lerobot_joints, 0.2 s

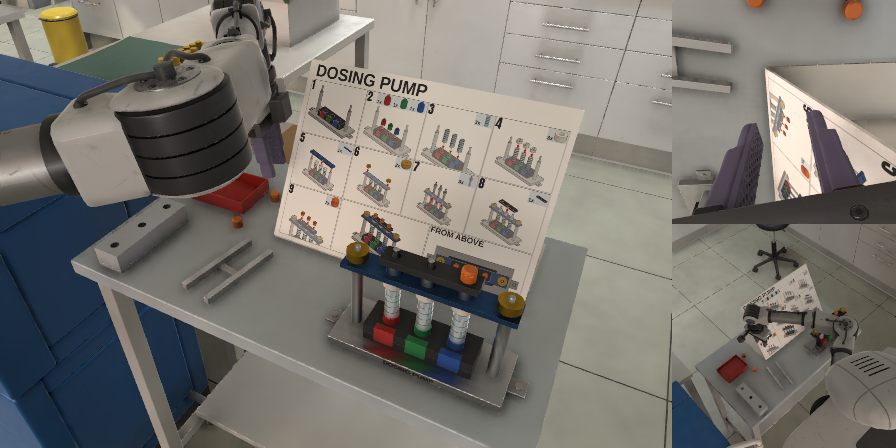R joints 61 100 -92 100 92 -90 115, 753 -133 138, 3 -14 -99, 97 23 0, 34. Torso joints 690. Base. Camera 167 -597 579, 68 41 -61, 50 -86 -1
{"j1.pos": 61.3, "j2.pos": 99.5, "j3.pos": -92.5, "j4.pos": 99.5, "j5.pos": 91.7, "j6.pos": -89.7, "j7.pos": 114.8, "grip.pos": 31, "t1.pos": 689.7, "forward.pos": 0.0, "left.pos": 0.0, "turn_left.pos": 0.0}

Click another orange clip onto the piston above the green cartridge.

{"j1.pos": 53.6, "j2.pos": 98.0, "j3.pos": -94.8, "j4.pos": 95.1, "j5.pos": 89.4, "j6.pos": -88.8, "j7.pos": 116.4, "grip.pos": 31, "t1.pos": 689.5, "forward.pos": 0.0, "left.pos": 0.0, "turn_left.pos": 0.0}
